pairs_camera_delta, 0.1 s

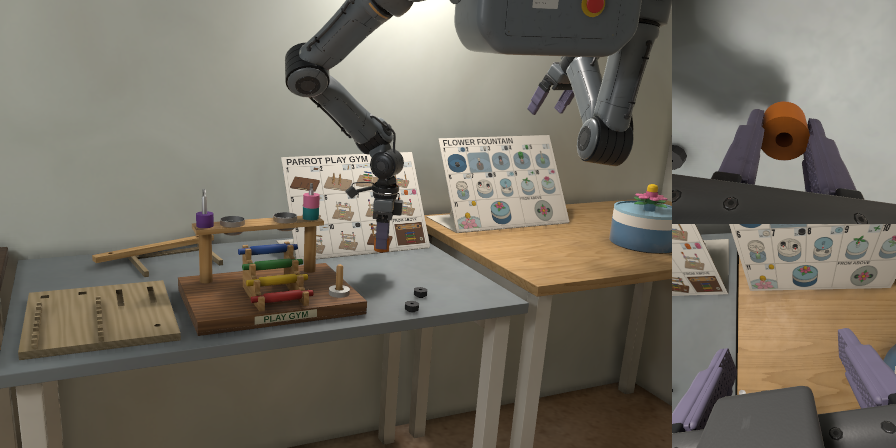R 570 -314 1812, -28 71 65, 86 -12 50, 94. L 121 47 1760, -4 96 28, 16 -27 95, 36. Base. Camera 615, 3 -96 -28

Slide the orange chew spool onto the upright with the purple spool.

R: position x=+0 y=+0 z=+0 rotation rx=+0.0 ry=+0.0 rz=-0.1 | L: position x=-33 y=-36 z=-19 rotation rx=-0.2 ry=+0.0 rz=-0.1 grip=-36 | base forward=+0 left=+0 turn_left=+0.0
